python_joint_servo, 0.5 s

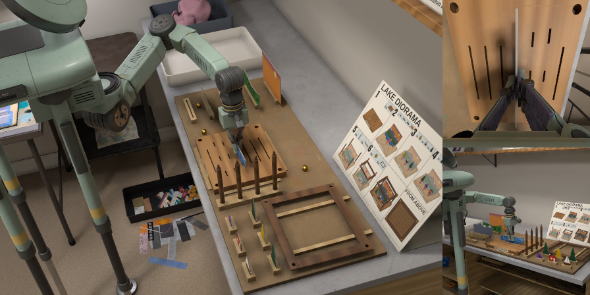R joints -42 107 85 125 73 81 16, 585 -160 71, -1 -6 -100, -99 13 0, 2. Torso joints 618. Base. Camera 117 -1370 1126, 25 73 -63, 92 -39 -9
arm.servo_j([-0.740, 1.864, 1.491, 2.176, 1.269, 1.412, 0.275])
arm.gripper.move(0.002)
torso.move(0.618)
base.move(0.000, 0.000, 0.000)

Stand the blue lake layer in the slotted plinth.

arm.servo_j([-0.689, 1.883, 1.538, 2.170, 1.299, 1.424, 0.241])
arm.gripper.move(0.000)
